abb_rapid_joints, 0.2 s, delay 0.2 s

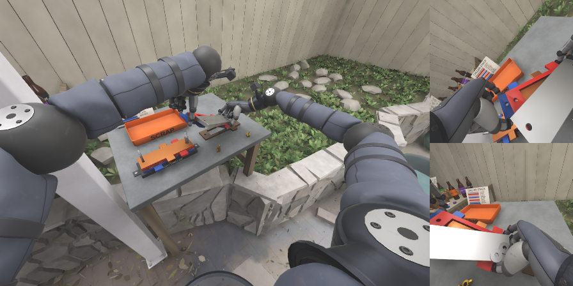R joints 68 64 -69 76 129 -51 -1, 612 -306 63, -11 73 -68, 99 17 2, 35, tips 15 12 124, 16 80 125, 6 45 63, -10 43 56, -22 42 51. L joints 104 -18 -90 54 64 -98 74, 582 -143 157, -2 21 -98, -99 -16 -1, 35, tips 16 -12 124, 16 -79 126, 6 -45 62, -10 -43 56, -22 -41 51. Torso joints 549. Base. Camera 126 -38 465, 66 -31 -69, -43 -90 0
T_ROB_R: MoveAbsJ [67.8,63.7,-69.0,76.1,128.5,-50.6,-1.3], vmax, fine, tool0;
T_ROB_R: g_MoveTo 34.9;
T_ROB_R: Set_thumb [15.2,12.3,124.4];
T_ROB_R: Set_index [15.7,79.6,125.5];
T_ROB_R: Set_middle [6.3,44.9,62.6];
T_ROB_R: Set_ring [-9.9,43.1,55.7];
T_ROB_R: Set_little [-21.8,41.6,50.5];
T_ROB_L: MoveAbsJ [104.0,-17.8,-90.3,54.4,64.1,-97.6,73.9], vmax, fine, tool0;
T_ROB_L: g_MoveTo 35.2;
T_ROB_L: Set_thumb [15.9,-12.1,124.4];
T_ROB_L: Set_index [15.6,-79.3,125.5];
T_ROB_L: Set_middle [6.2,-45.3,62.4];
T_ROB_L: Set_ring [-9.9,-43.2,56.1];
T_ROB_L: Set_little [-21.7,-41.4,51.1];
Set_torso [549.1];
Set_base [0.0,0.0,0.0];

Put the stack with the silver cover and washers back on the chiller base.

T_ROB_R: MoveAbsJ [77.9,64.5,-72.9,77.8,114.4,-54.7,5.1], vmax, fine, tool0;
T_ROB_R: g_MoveTo 19.7;
T_ROB_R: Set_thumb [16.3,32.2,121.5];
T_ROB_R: Set_index [17.2,59.7,122.3];
T_ROB_R: Set_middle [6.3,44.8,62.6];
T_ROB_R: Set_ring [-10.0,43.3,55.6];
T_ROB_R: Set_little [-21.3,41.1,50.9];
T_ROB_L: MoveAbsJ [100.4,-10.0,-86.9,65.5,61.4,-90.7,83.9], vmax, fine, tool0;
T_ROB_L: g_MoveTo 20.0;
T_ROB_L: Set_thumb [14.5,-32.2,121.3];
T_ROB_L: Set_index [16.9,-59.5,122.2];
T_ROB_L: Set_middle [6.3,-44.5,63.2];
T_ROB_L: Set_ring [-10.0,-43.4,56.0];
T_ROB_L: Set_little [-21.2,-41.0,51.5];
Set_base [-0.1,0.0,0.0];
